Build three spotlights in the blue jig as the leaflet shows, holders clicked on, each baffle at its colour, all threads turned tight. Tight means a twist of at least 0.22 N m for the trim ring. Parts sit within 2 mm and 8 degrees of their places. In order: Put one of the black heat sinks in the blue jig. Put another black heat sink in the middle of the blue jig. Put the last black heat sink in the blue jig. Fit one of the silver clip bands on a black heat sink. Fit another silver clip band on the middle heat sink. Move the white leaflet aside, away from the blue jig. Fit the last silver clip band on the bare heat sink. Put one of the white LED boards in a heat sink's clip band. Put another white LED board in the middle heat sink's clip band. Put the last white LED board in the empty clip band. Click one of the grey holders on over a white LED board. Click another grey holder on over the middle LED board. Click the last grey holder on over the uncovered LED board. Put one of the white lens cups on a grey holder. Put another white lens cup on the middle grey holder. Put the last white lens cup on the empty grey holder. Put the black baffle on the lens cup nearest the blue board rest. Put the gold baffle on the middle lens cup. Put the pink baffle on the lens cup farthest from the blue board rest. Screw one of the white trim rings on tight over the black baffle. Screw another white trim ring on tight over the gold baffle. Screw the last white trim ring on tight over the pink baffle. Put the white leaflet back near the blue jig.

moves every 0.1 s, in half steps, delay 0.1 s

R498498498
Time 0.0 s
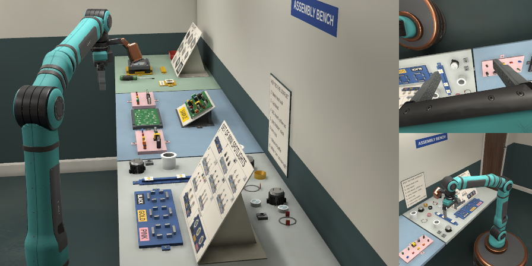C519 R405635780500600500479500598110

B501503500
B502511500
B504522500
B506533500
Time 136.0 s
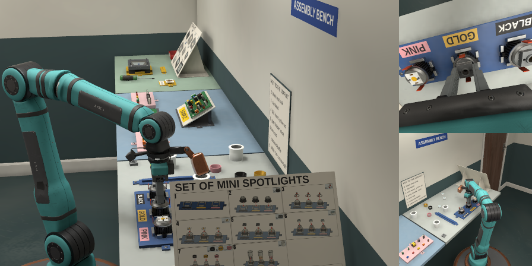C519 R463697670500600500486500599029

hold
hold
hold
R498500502
R500502502
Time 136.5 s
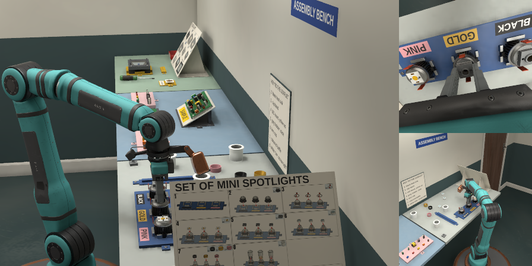C519 R463697670500600500486500599029

R500504502
R498504502
hold
hold
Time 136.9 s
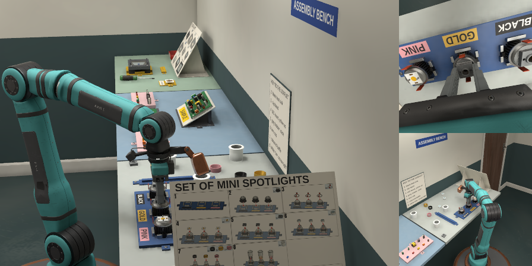C519 R463698671500600500486500599029

hold
hold
hold
R498500500500500500511
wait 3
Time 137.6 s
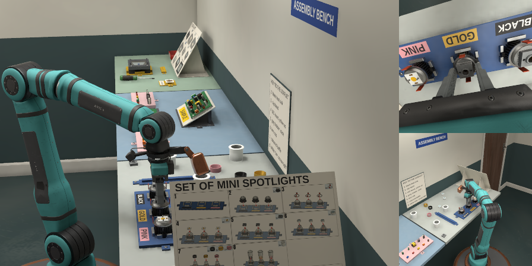C519 R463698671500600500486500599040

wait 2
R498484502
R497468506
R490456527500504500500
R482454554500508500500
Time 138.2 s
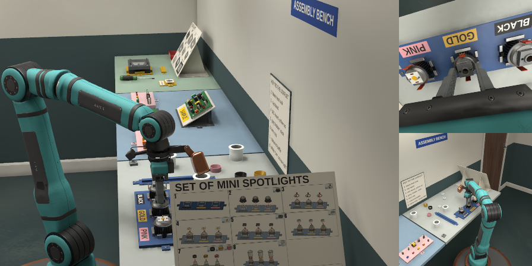C519 R463696671500600500486500599040

R472464587500520500500
R466478613500530500506
R460494627500540500500
R459504630502546500500
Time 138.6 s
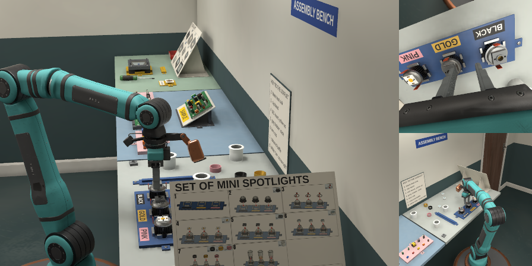C519 R459689686500600499499501600046

R459510631502552498500
R460514630502556498500
R461516628502558500500
R461518624502560499500
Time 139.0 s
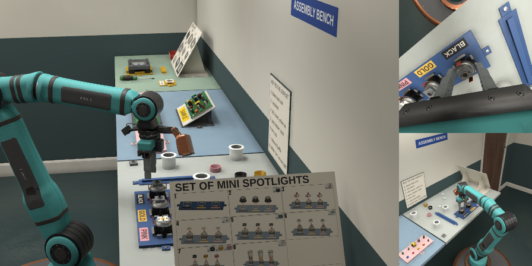C519 R452691709500600499530501595046

R464516619502558499500
R465518614502556499500
R467518610503554501500
R468518611503554500500
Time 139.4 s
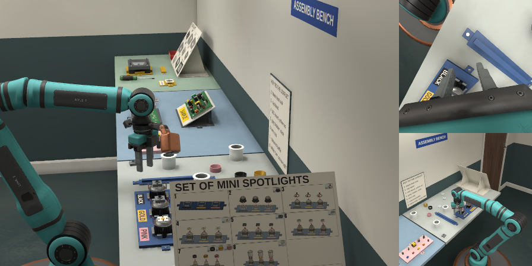C519 R446694727500600499557501582046

R467520611503552500500
R467520610503550500500
R468520610503548500500
R469518612504546501500
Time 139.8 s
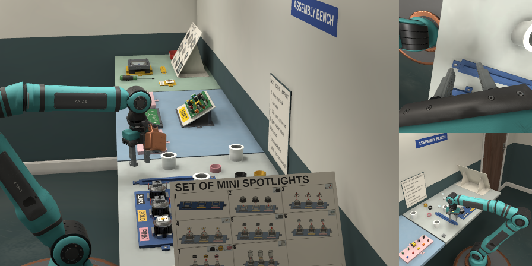C519 R441697746500600499580501560046

R467520614503542502500
R467520614504538502500
R467522613502534501500
R470520600502526501500
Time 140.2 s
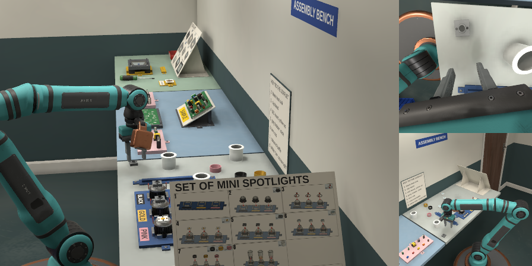C519 R435701767501600499594500535046

R475518578502516501500
R484514554
hold
hold
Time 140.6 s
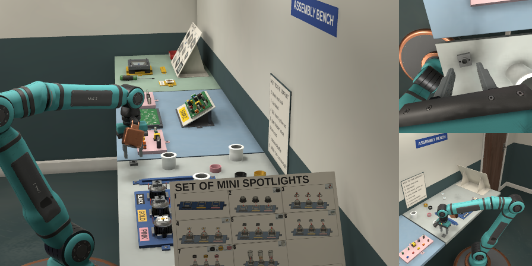C519 R431704779501600499596500526046

hold
R498498501
hold
hold
R500508500
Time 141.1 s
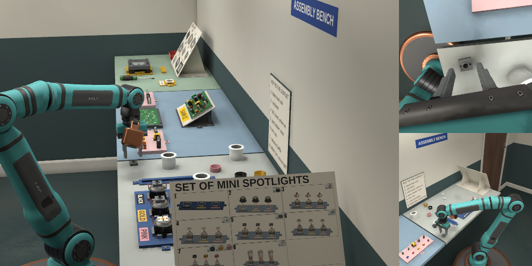C519 R431704781500600500596500526046

R500518500500502500500
R498526499
R498530499
R498526499
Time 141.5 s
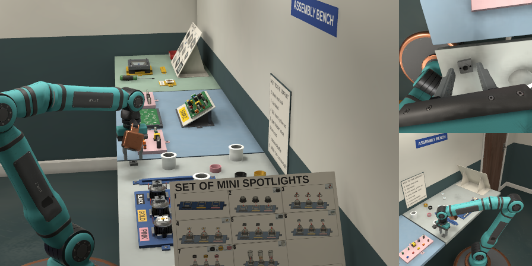C519 R431708781500600500597500526046

R500522500
hold
R498506499
hold
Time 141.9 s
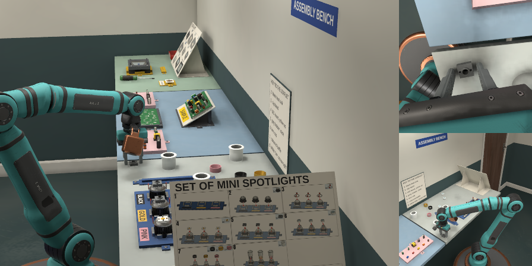C519 R431711781500600500597500525046

R498498499500500500475
hold
hold
hold
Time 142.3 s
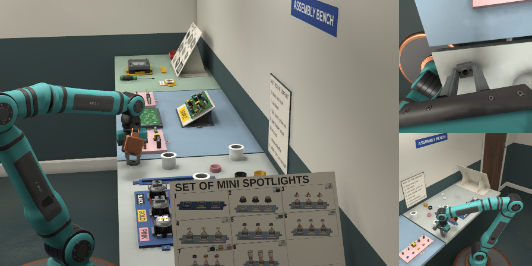C519 R431711781500600500597500526029

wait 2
R500482500
R502462494
R506438470500496500500
R513426441500490500500
R520430412500482500500
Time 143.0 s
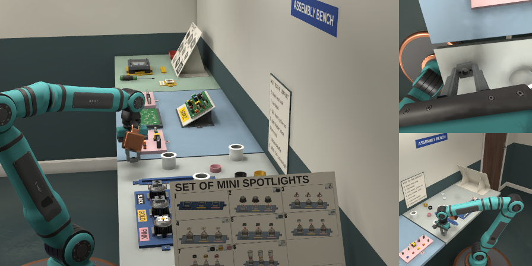C519 R432705778500600500596500527029

R524444395500476500500
R528458387498472499500
R529468387499470497500
R528476388496468498500
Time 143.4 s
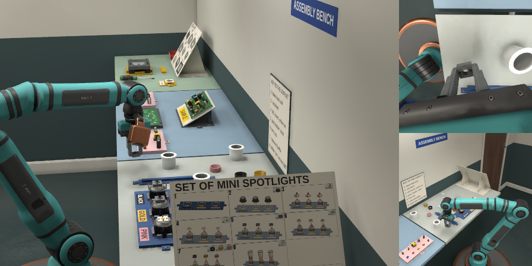C519 R436695761499600501591500540029

R527482389496468498500
R527486390496466498500
R527488390497464498500
R529488389497462498500
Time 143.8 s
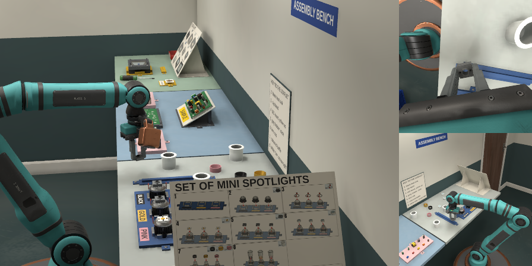C519 R441692742500600501582500558029

R529488389498462499500
R528490390497460500500
R528492386497458500500
R530492382496456498500
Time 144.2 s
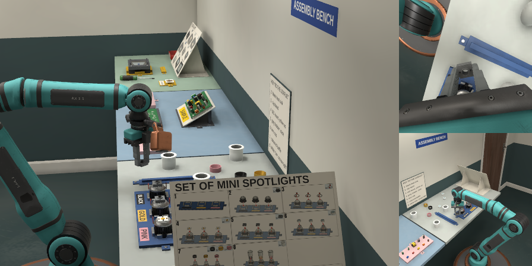C519 R445690725500600502568499573029

R532492378497456500500
R533492374497454500500
R533494371497454499500
R533496370497454499500
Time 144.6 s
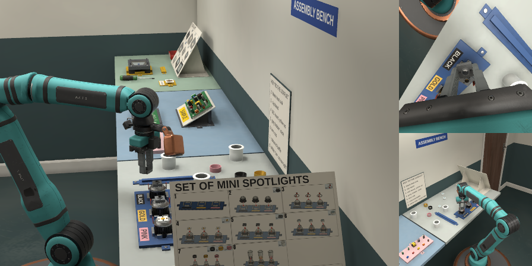C519 R450689705500600501547499588029

R533496367497454499500
R532498367498454501500
R534498365498456501500
R532500366498460500500
